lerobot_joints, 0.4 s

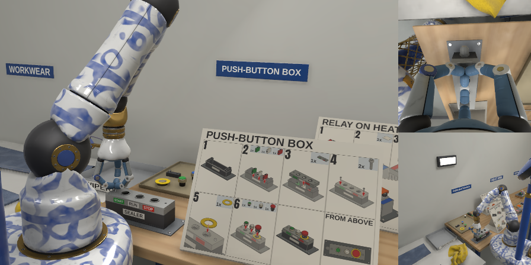R joints 40 35 63 131 -48 43 99, 390 75 74, -1 0 -100, 74 -67 -1, 3, tips 0 -9 132, 9 5 132, -8 5 132. Torso joints 581. Base. Camera -470 -409 468, 94 26 -23, 28 -96 3
{"j1.pos": 40.4, "j2.pos": 35.4, "j3.pos": 62.5, "j4.pos": 130.6, "j5.pos": -48.5, "j6.pos": 43.0, "j7.pos": 98.9, "grip.pos": 2, "thumb_x.pos": 0.0, "thumb_y.pos": -9.3, "thumb_z.pos": 132.4, "index_x.pos": 9.0, "index_y.pos": 5.0, "index_z.pos": 132.3, "middle_x.pos": -7.6, "middle_y.pos": 4.5, "middle_z.pos": 132.4, "t1.pos": 581.4, "forward.pos": 0.0, "left.pos": 0.0, "turn_left.pos": 0.0}

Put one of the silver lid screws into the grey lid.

{"j1.pos": 38.9, "j2.pos": 36.3, "j3.pos": 60.6, "j4.pos": 130.6, "j5.pos": -50.0, "j6.pos": 41.9, "j7.pos": 100.0, "grip.pos": 0, "thumb_x.pos": 0.0, "thumb_y.pos": -0.4, "thumb_z.pos": 126.2, "index_x.pos": -3.9, "index_y.pos": -2.1, "index_z.pos": 121.3, "middle_x.pos": 4.4, "middle_y.pos": -2.5, "middle_z.pos": 122.4, "t1.pos": 581.4, "forward.pos": -0.1, "left.pos": 0.0, "turn_left.pos": 0.0}
